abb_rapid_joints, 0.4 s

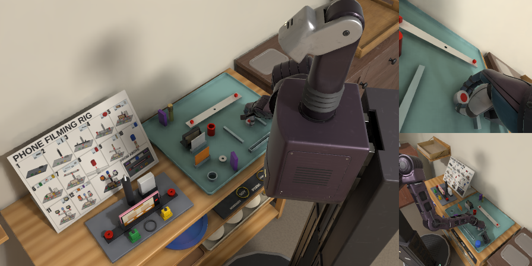R joints -31 19 38 79 8 -37 45, 146 -539 23, 0 0 -100, 34 -94 0, 25, tips 13 20 104, 20 57 105, 5 58 105, -9 34 53, -18 33 48. Torso joints 831. Base. Camera 193 534 1184, 9 -65 -76, -99 -13 -1
MoveAbsJ [-30.6,19.2,37.7,78.5,8.1,-36.6,44.9], vmax, fine, tool0;
g_MoveTo 24.8;
Set_thumb [12.8,20.2,104.3];
Set_index [19.8,57.0,105.3];
Set_middle [4.9,58.0,104.8];
Set_ring [-8.6,33.6,52.7];
Set_little [-17.8,32.9,48.3];
Set_torso [831.2];
Set_base [0.0,0.0,0.0];

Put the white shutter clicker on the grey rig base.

MoveAbsJ [-33.3,20.0,37.8,83.8,9.2,-40.2,46.4], vmax, fine, tool0;
g_MoveTo 9.7;
Set_thumb [13.8,34.5,100.9];
Set_index [18.8,49.0,103.5];
Set_middle [4.9,50.9,102.8];
Set_ring [-8.5,33.7,49.7];
Set_little [-17.6,33.3,45.7];
